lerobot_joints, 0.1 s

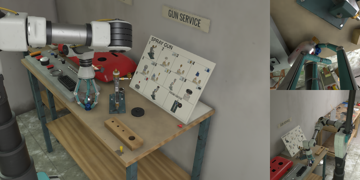R joints 83 26 -118 119 77 -75 -134, 384 -72 13, -13 -17 -98, -63 -75 21, 51, tips 0 53 154, 19 10 200, -19 11 200. Torso joints 472. Base. Camera -129 -1076 814, 53 65 -54, 78 -63 0
{"j1.pos": 83.0, "j2.pos": 26.5, "j3.pos": -118.4, "j4.pos": 118.7, "j5.pos": 76.9, "j6.pos": -75.0, "j7.pos": -134.5, "grip.pos": 29, "thumb_x.pos": 0.0, "thumb_y.pos": 53.1, "thumb_z.pos": 154.2, "index_x.pos": 18.7, "index_y.pos": 9.9, "index_z.pos": 199.5, "middle_x.pos": -18.5, "middle_y.pos": 10.9, "middle_z.pos": 199.6, "t1.pos": 472.5, "forward.pos": 0.0, "left.pos": 0.0, "turn_left.pos": 0.0}

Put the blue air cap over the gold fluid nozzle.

{"j1.pos": 83.1, "j2.pos": 26.5, "j3.pos": -118.4, "j4.pos": 118.8, "j5.pos": 76.9, "j6.pos": -75.0, "j7.pos": -134.5, "grip.pos": 20, "thumb_x.pos": 0.0, "thumb_y.pos": 53.2, "thumb_z.pos": 154.1, "index_x.pos": 14.7, "index_y.pos": 9.9, "index_z.pos": 199.6, "middle_x.pos": -14.5, "middle_y.pos": 7.9, "middle_z.pos": 199.6, "t1.pos": 472.5, "forward.pos": 0.1, "left.pos": 0.0, "turn_left.pos": 0.0}
